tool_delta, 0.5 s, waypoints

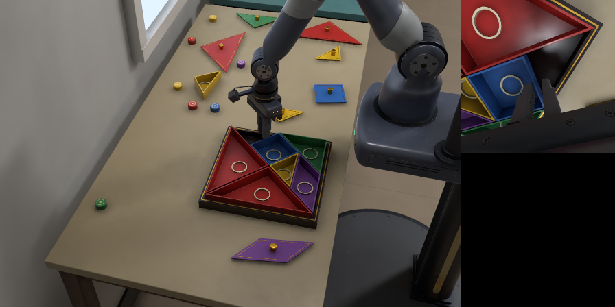R 75 1009 1161, 1 100 -2, -46 2 89, 15. Base. Camera 1075, -1 68 73, 100 2 0

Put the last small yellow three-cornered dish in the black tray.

R501579483500501568509 B500500500
